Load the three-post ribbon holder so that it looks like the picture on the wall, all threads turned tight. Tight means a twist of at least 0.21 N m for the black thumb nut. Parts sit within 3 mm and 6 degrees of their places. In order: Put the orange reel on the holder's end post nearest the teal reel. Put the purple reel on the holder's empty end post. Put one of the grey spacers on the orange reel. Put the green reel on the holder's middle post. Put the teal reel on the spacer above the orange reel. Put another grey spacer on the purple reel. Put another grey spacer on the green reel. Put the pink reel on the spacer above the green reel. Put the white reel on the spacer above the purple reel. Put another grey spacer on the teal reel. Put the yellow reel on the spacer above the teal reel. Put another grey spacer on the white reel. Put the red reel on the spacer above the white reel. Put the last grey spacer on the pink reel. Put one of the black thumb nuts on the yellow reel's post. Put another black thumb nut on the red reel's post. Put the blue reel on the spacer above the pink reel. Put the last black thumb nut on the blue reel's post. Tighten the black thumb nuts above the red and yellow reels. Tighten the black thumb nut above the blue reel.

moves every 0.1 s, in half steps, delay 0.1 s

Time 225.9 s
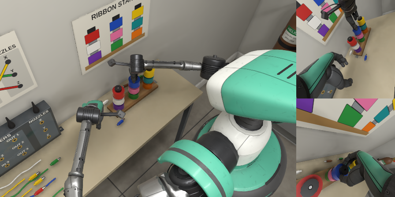C553 R500729458500600501507499600036t515522625i524572625m506573625r490542556l478542551e582695444 L467725391500600500509500400047t515484624i524423625m506422626r490459566l479461559e470674283

Rl501499506
Rr500500504
Rr500500502l501499503
Rr500500502l500500502
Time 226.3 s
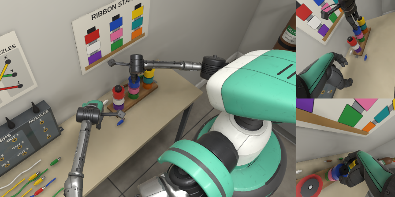C553 R500729458500600501507499600041t515519625i524575625m506575625r490541564l479539558e582695444 L467725391500600500509500400047t515484624i524423625m506422626r490459566l479461559e470674283

Rr500500502
Rl500500501
R501498498499500502500
hold
R498500499499472502500
R498500499497426500500
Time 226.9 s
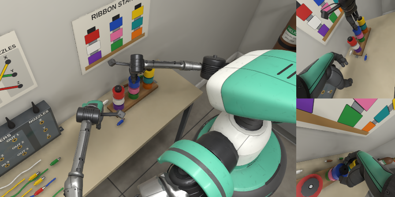C553 R500729458500600501507499600041t515519625i524575625m506575625r490540566l479539560e582696444 L467725391500600500509500400047t515484624i524423625m506422626r490459566l479461559e470674283

R503500500498394499500e590488547
R504500501500384500500
R503500500499384502500
R501500498499384502500
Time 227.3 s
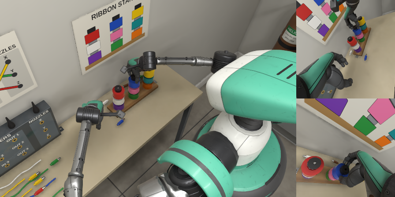C553 R499729458501600500447500585041t515519625i524575625m506575625r490540566l479539560e596694451 L467725391500600500509500400047t515484624i524423625m506422626r490459566l479461559e470674283

R500498500499386502500e557474521
R502498501499388502500
R500498503498392503500e509474512
R500498503498394503500
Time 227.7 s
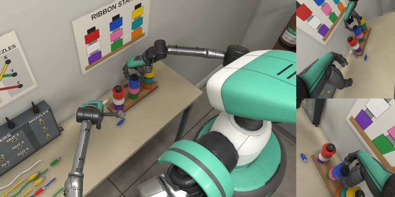C553 R500729457501600501402501520041t515519625i524575625m506575625r490540566l479539560e607689455 L467725391500600500509500400047t515484624i524423625m506422626r490459566l479461559e470674283

R500498503499394502500t500504500i500496500m500496500
R499498502499388502500t500505500i500495500m500495500
R497498500497384500500t500505500i500495500
R497496500497384500500t500505500i499495500m500495500
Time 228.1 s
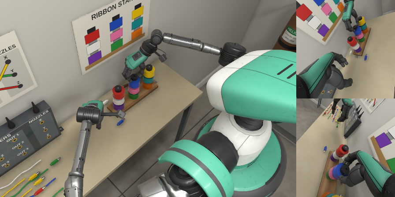C553 R500730458500600501415501447035t515521625i524572625m506572625r490540566l479539560e600687455 L467725391500600500509500400047t515484624i524423625m506422626r490459566l479461559e470674283

R498496499499396502500t500501500i499500500m501500500
R500498497500434500500t500506499i499497500m500497500r500500499l500500499
R501498498501486498500t501512497i500495499m500495498r500500497l500500497
R503500500501550498500t501518495i499492498m500492497l501500497e553516523
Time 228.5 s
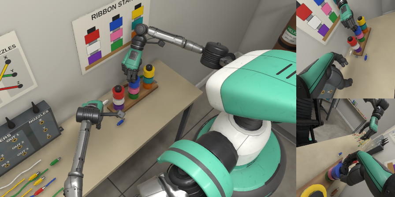C553 R499729458498600500468499405030t516524625i523569625m506569625r490540566l478539559e580682449 L467725391500600500509500400047t515484624i524423625m506422626r490459566l479461559e470674283

R503500500501594498500r500500497
R504500498500614500500t502517495i499492498m500494498r500500497l501501498
R502500497499616502500t503516496m499493498l501501498e604514525
R501498496499612502500r500500497l500500498
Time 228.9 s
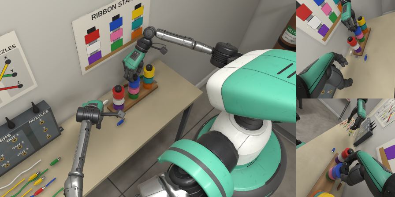C553 R499729458500600501425501434025t514527624i523567625m506567624r490540562l479539556e595687454 L467725391500600500509500400047t515484624i524423625m506422626r490459566l479461559e470674283

R501500496499608502500l500500498e559504508
R500500497499608502500t504515496m500493498r500501497l500500498
R500498497499608502500t504513496i499493498m501494498l500501498
R500498497500610500500t504513497r500501498l500501498
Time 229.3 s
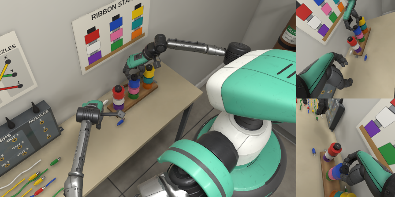C553 R500729458500600500400500505025t514527624i524567625m505567625r490541559l479540553e608688456 L467725391500600500509500400047t515484624i524423625m506422626r490459566l479461559e470674283

R500500497501614498500t504512497r500501498
R500498497501618498500l500501499
R498498499503618500500r499501499
R498498499503618500500t503513497m499494498r499501499
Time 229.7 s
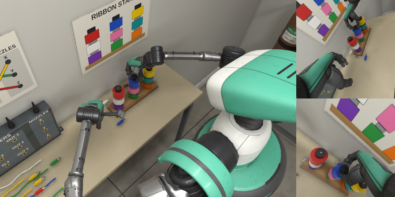C553 R500729458500600499433501574025t515527624i524567625m507567625r490542557l478541551e601691453 L467725391500600500509500400047t515484624i524423625m506422626r490459566l479461559e470674283

R498496499503616500500t503511498i499494499m499495499e399508454
R498496499501584498500t501505499i499498500m500498500
Rt500500499i500501500m501501500r501499500
R500498500501476498500t500499500m501501500
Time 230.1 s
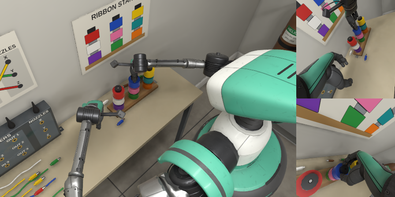C553 R500729458499600500501500600026t515526624i524568625m506567625r490543556l478542551e584694446 L467725391500600500509500400047t515484624i524423625m506422626r490459566l479461559e470674283

R500498500500424500500t500499500i500502500m500502500
R503500500500394500500t500498500i500502500m500502500e590488544
R503500500500384500500t500495500i500505500m500504500r500500501
R501500498500382500500t500495500m500505500r500499504l500500503
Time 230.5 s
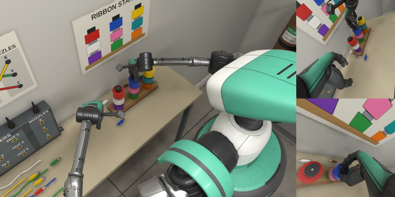C553 R499729458500600500461500592030t515524624i524570625m507570625r491542556l478542551e593693450 L467725391500600500509500400047t515484624i524423625m506422626r490459566l479461559e470674283

R500500500499384502500i500503500l500498505
R502498501498388503500r499499506l500499503e552476518
R502498501498394503500i500501500l501498505e531468516
R500498503499398502500r500500504
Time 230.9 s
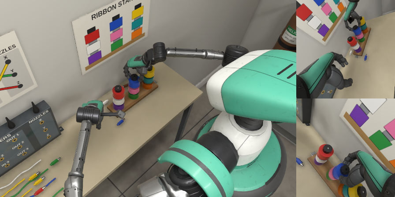C553 R500730457501600500406501535039t515520624i524574625m507574625r491540561l478540555e607689455 L467725391500600500509500400047t515484624i524423625m506422626r490459566l479461559e470674283

R499498504499400502500r500500502
R498498503499398502500t500504500i500496500m500496500r500500502l500500502
R499498502499392502500t500505500i500495500m500495500l500500501
R500498500497386500500i500495500m500495500r500500501
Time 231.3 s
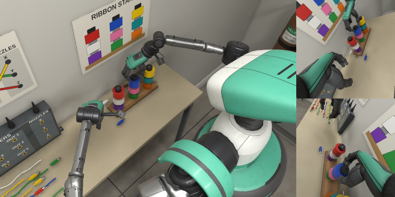C553 R500729458500600501406501465039t515520624i524574625m507574625r490540565l479539559e604686456 L467725391500600500509500400047t515484624i524423625m506422626r490459566l479461559e470674283

R499498502497382500500t500504500i500495500m500495500
R498498499500396500500
R500498497500438500500t500501500i500499500m500499500
Rt500507498i499498499m500498498r500500499l500500499
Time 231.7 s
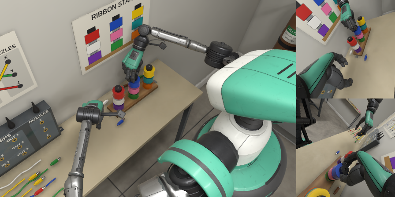C553 R499729458499600500459499409028t515525624i524568625m506568625r490540566l479539560e583683450 L467725391500600500509500400047t515484624i524423625m506422626r490459566l479461559e470674283

R503500500501496498500t501514496i499495498m500495497r500500497l501500497
Rt501513497m500495498
Rt501510498m500496499r500500497l501501497
Rt501510498r500500497l501500497
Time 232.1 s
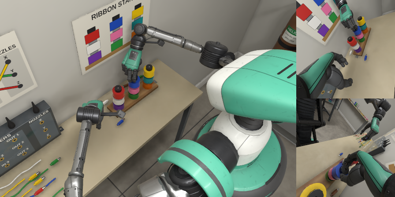C553 R500729458499600500468500405026t515526624i523567625m507567624r490540563l479539557e580682449 L467725391500600500509500400047t515484624i524423625m506422626r490459566l479461559e470674283

R501498498500498500500t501509498l500500498
R501498498500510500500i499497499r500500497l500500498
R500500500500552500500l500500498e559516525
R500500500500592500500r500501497l500501498
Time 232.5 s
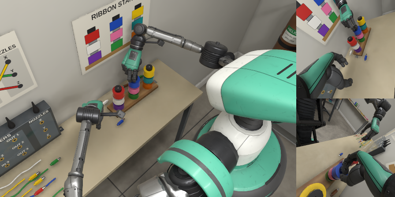C553 R499729458499600500466500406026t515525624i523566624m507567624r490540560l479539554e580682449 L467725391500600500509500400047t515484624i524423625m506422626r490459566l479461559e470674283

R503498500500612500500i500496500l500501498
R503500500500614500500t501512497i500495499m499496499
R501500498499610502500t501513497i499494499m499494498r499501499l500501499
R500500497499604502500t502514497
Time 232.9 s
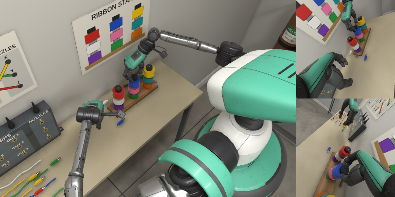C553 R500729458501600501413501451026t515526624i524567625m506567625r490541557l479540552e600686455 L467725391500600500509500400047t515484624i524423625m506422626r490459566l479461559e470674283

R501500498500602500500m500493498r500501499l500501499
R500500500502602501500t503515496i499492498m500491497r500501499
R500500500502606501500t504515496
R500500500501612498500
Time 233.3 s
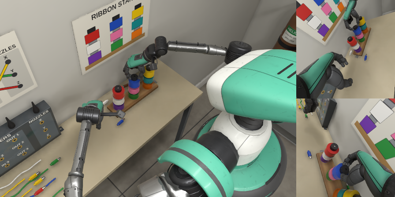C553 R500729458500600500402500521025t514527624i523567625m506567625r490542556l478542551e608686457 L467725391500600500509500400047t515484624i524423625m506422626r490459566l479461559e470674283

R500500500501616498500
R500498500501618498500t503514496r500501500
R500498500501618498500e403516465
R500498500502618497500t502513497m500492498
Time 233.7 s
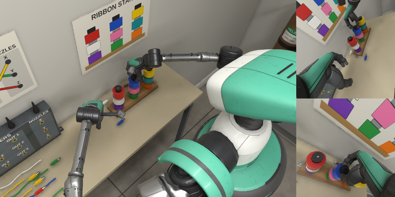C553 R499729458498600499446500584025t515527624i523567625m506567625r490542556l478542551e598691453 L467725391500600500509500400047t515484624i524423625m506422626r490459566l479461559e470674283

R500498500502592497500t501506499i500496499m500496499
R501498498502548497500t500501500i500501500m500501500r500499500
R501498498501488498500t500499500m500501500
R503498500500432497500t501499500i500502500m500502500e554488532
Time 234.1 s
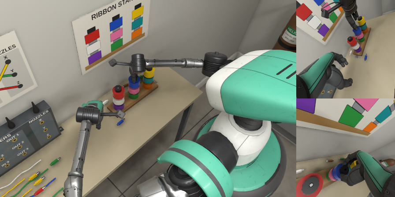C553 R499729458498600500505500600027t514526624i524567625m506568625r490543556l478542551e583693446 L467725391500600500509500400047t515484624i524423625m506422626r490459566l479461559e470674283

R504500501500396497500t500498500i500502500m500502500
R503500500500384500500t500497500i500503500m500503500
R501500498500382500500t500495500i500504500m500504500r500498502l500499501
R500500500500384500500i500504500r500499506l500498505e574476525
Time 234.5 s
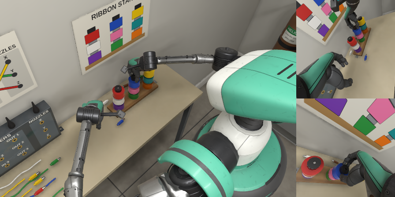C553 R500729457500600500447500585032t515524624i524570625m506571625r490542556l478542551e597691453 L467725391500600500509500400047t515484624i524423625m506422626r490459566l479461559e470674283

R500498503499388502500t500497500m500502500r500499506l500499504
R500498503499392502500l500500504e532472515
R502498504499396502500r500500502l501499504
R501498506499398502500r500500502
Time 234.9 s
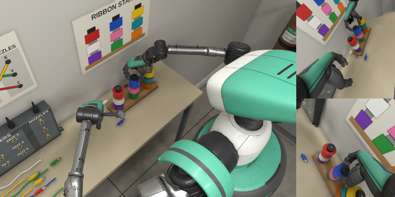C553 R500730457501600500402501521039t515520624i524574625m506574625r490540562l478540555e608686457 L467725391500600500509500400047t515484624i524423625m506422626r490459566l479461559e470674283

R499498504499398502500t500503500i500498500m500497500r500500503l501499503
R498498503499392502500t500505500i500496500m500495500r500500503
R496498502497388500500i500496500
R497498500497384500500t500504500i500496500m500495500
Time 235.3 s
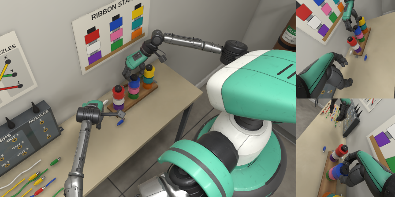C553 R500729458500600501413501450035t515522624i524572625m506571625r490540565l479539559e601685456 L467725391500600500509500400047t515484624i524423625m506422626r490459566l479461559e470674283

R498498499500390500500t500503500i500496500
R501496498500426500500t500503500i500499500
R501498498500474497500t501509498i499497499m500496498r500500497l500501498
R503500500501536498500t501516495i499494498m500494497l500500497e541506519
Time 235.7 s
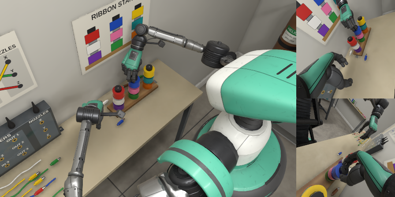C553 R499729458499600500466500406028t516524625i524568625m506567625r490540566l479539560e581681449 L467725391500600500509500400047t515484624i524423625m506422626r490459566l479461559e470674283

R503500500501586498500t501516495m500494497r500500497l501500497
R504500498500612500500t501517496i499493499m500493498r500500497l501500498
R502498497499616502500r500500497l501501498
R502498497499612502500t503515496r500500497l500500498
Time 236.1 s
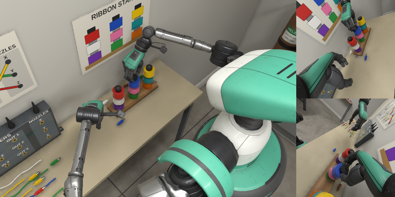C553 R499729458500600501428501431025t514527624i523567625m506566624r490540562l479539556e595684454 L467725391500600500509500400047t515484624i524423625m506422626r490459566l479461559e470674283

R501500496499606502500t503514496r500500497l500500498
R500500497500604500500t504512497i499494498m500493498l500500498
R500500497500602500500t504511497m500494498r500501497l500501498
R500500497500604500500t504510498i500495499l500501498
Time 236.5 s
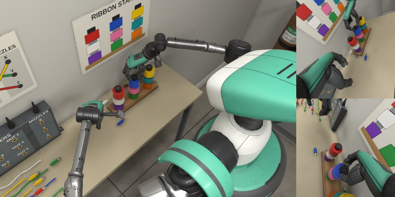C553 R499729458500600500400500499025t514527624i523567625m506567625r491540559l479540554e608685457 L467725391500600500509500400047t515484624i524423625m506422626r490459566l479461559e470674283

R500500497500610500500t504511498
R500498497501616498500t503512497i499494499m500493498r499501499l500501499
R500498497503620500500t503512497
R498498499503620500500t503510497m500494498r499501499l500501499e406516468
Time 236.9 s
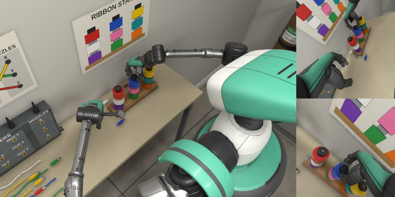C553 R500729458500600499427500568025t515527624i524568625m506567625r490541557l479541552e603688455 L467725391500600500509500400047t515484624i524423625m506422626r490459566l479461559e470674283

R498498499501618498500t503509498r500502499
R498498499501598498500i499495499m500495499
R498498499501554498500
R498498499501518498500
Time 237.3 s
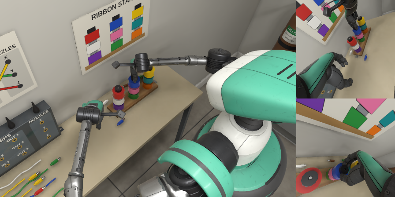C553 R500729458499600499502501600026t515526624i523567625m506566625r490543556l478542551e584691447 L467725391500600500509500400047t515484624i524423625m506422626r490459566l479461559e470674283

hold
hold
R498498499501504498500t501505499i500497499m500497499
R498498499500498500500t500501500i500499500m500499500
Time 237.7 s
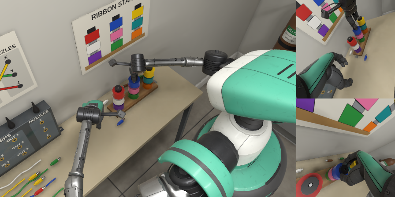C553 R500729458499600500504500600026t516526624i523567625m506566625r490543556l478542551e583691447 L467724391500600500509500400047t515484624i524423625m506422626r490459566l479461559e470674283

R498498499500458500500t500499500i500501500m500501500
R500500500500414500500t500498500i500502500m500502500e573488539
R501500498500388500500t500498500i500502500m500502500
R503500500499384502500t500497500i500503500m500502500
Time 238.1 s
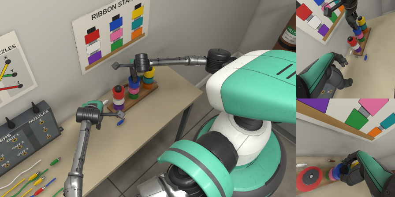C553 R499729458500600500477500597029t515525624i523569625m506569626r490543556l478542551e589690450 L467725391500600500509500400047t515484624i524423625m506422626r490459566l479461559e470674283

R503500500499384502500t500495500i500505500m500506500r500499502l500499501
R503500500499384502500r500498506l501498505e570476521
R500498500499388502500r500499504l500499504
R500498503498394503500r500497504l500499503e524474511
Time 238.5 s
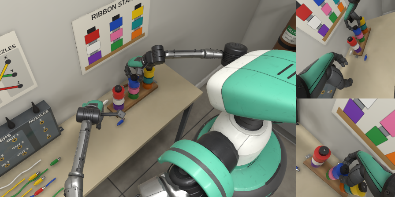C553 R500730457501600501413500549039t515520624i523574625m506573625r490542558l478541552e606687456 L467725391500600500509500400047t515484624i524423625m506422626r490459566l479461559e470674283

R500498503498400503500r500498504l501498503
R499498504499402502500l501498503
R499498502499400502500t500505500i500495500m500495500r500501504l501500504
R499498502497394500500m500494500
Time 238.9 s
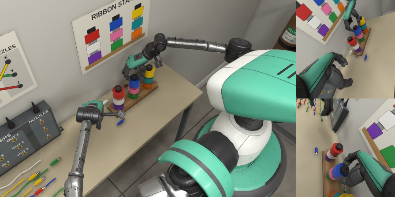C553 R500729458500600501402500479041t515519624i523574625m506575626r490539564l479538557e606683457 L467725391500600500509500400047t515484624i524423625m506422626r490459566l479461559e470674283

R499498502499386502500t500505500i500495500m500494500
R497498500500382500500t500504500i500496500m500495500
R498498499500398500500t500501500i500499500m500498500
R500496497498440499500t500507498i500496499m500496498r500500498l500500499
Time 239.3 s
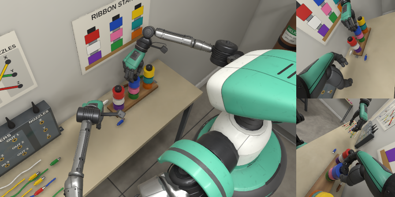C553 R499729458499600500445500416029t515525624i524569626m506568626r490541566l479539560e588683453 L467725391500600500509500400047t515484624i524423625m506422626r490459566l479461559e470674283

R503498500501494498500t500514496i499494498m500494497r500500497l500500497
R504500501501554498500t501517495i499493498m500493497e564512529
R503500500501596498500t501516496r500500497l501500497
R504500498500614500500t502516496i499493498r500500497
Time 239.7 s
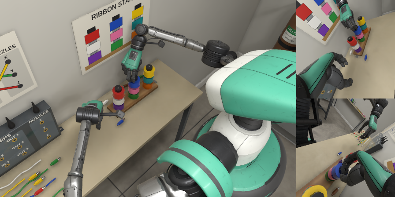C553 R499729458499600500454500411026t515526624i523567625m506566624r490541564l479539557e585682452 L467725391500600500509500400047t515484624i524423625m506422626r490459566l479461559e470674283

R502500497500614500500m500493498l501501498
R502500497500608500500r500500497l500500498
R502500497499602502500
R501500498499598502500m499492497r500500497l500500498
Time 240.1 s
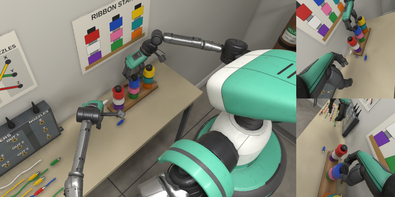C553 R499729458500600500405500469025t514526624i523566625m507567625r490541560l479540555e605684457 L467725391500600500509500400047t515484624i524423625m506422626r490459566l479461559e470674283

R500500497500598500500
R500500497501602498500
R500500497501610498500t504515496r499501498l500501499
R500498497503614500500
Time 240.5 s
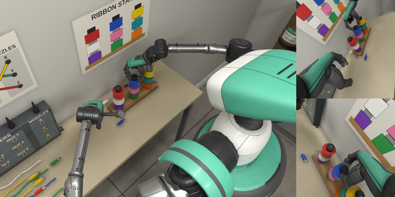C553 R500729458500600499407500537025t514527624i523567625m506567625r491540558l479540553e607684457 L467725391500600500509500400047t515484624i524423625m506422626r490459566l479461559e470674283

R500498497503618500500
R498498499501618498500i499492498r500502499l500501499e406516468
R498498499501618498500
R498498499502596497500t502508498i499496499m500496499r500501500
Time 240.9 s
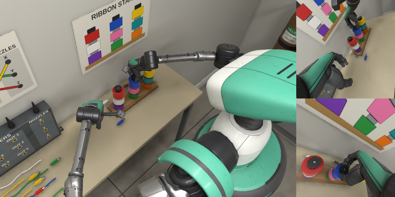C553 R500729458499600499463501593025t515527624i524567625m506566624r490542556l478541552e594688453 L467725391500600500509500400047t515484624i524423625m506422626r490459566l479461559e470674283

R500498500502554497500t500501500i500501500m500500501r500499500l500499501
R500498500501496498500t500499500i500501500m500501500
R500498500502436501500t500499500i500502500m500501500r500499500e554488529
R503500500500398500500t500498500i500502500m500502499
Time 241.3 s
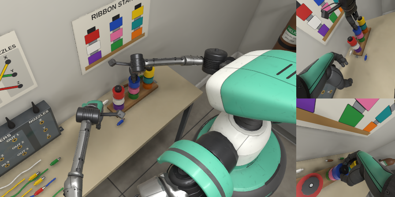C553 R499729458499600500501500600028t515525624i524568625m506568625r490542556l478541552e584689448 L467725391500600500509500400047t515484624i524423625m506422626r490459566l479461559e470674283

R503498500500386500500t500497500i500503500m500502500
R503500500500384500500t500495500i500504500m500505500r500499504l501499502
R500500500499382502500l501498503e577478524
R502498501499386502500i500502500m501503500l501499505
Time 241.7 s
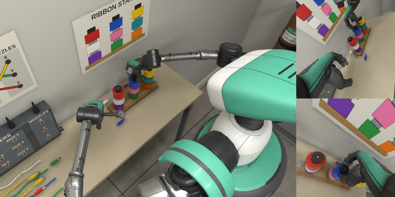C553 R500729457500600500432500573034t515522624i524572625m506571625r490541557l478540552e601687455 L467725391500600500509500400047t515484624i524423625m506422626r490459566l479461559e470674283

R500498503500394503500i500501500r500500505e535472514
R500498503499402502500
R499498504499404502500r500500504l500500502
R499496502498402503500t500501500m500499500r500500503l500500502
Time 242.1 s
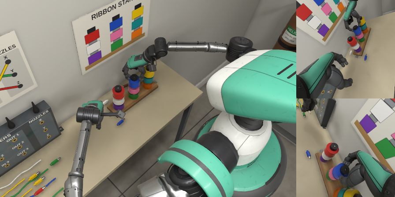C553 R500730457501600501400501507039t515520624i524574625m506574625r490540563l479539557e608682458 L467725391500600500509500400047t515484624i524423625m506422626r490459566l479461559e470674283

R499498502499398502500t500505500i500496500m500496500l500500502
R499498502500390500500r500500501
R499498502500384500500m500496500
R497498500497384500500t500503500i500497500m500496500
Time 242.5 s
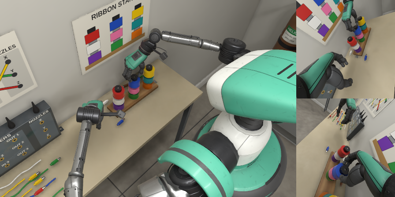C553 R500729458500600501421501439033t515523624i524571625m506571625r490540566l479539559e598683456 L467725391500600500509500400047t515484624i524423625m506422626r490459566l479461559e470674283

R500498497498416499500t500503500i500497500
R501498496498460499500t500499500i500501500m499500500
R503498500501490498500t500506499i500499500m500498499r500500499l500500499
Rt501513497i499496499m500495498r500500497l501500497
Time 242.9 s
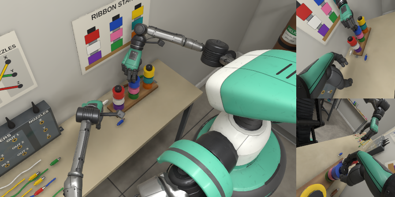C553 R499729457499600500467499405029t515524624i524568625m506568625r490540566l478539560e580680450 L467725391500600500509500400047t515484624i524423625m506422626r490459566l479461559e470674283

Rt501517496i499494499m500493498
Rr500500497l501501497
R498500499500498500500t501516496i500494499m500492498r500500497l501500497
Rr500500497l500500498
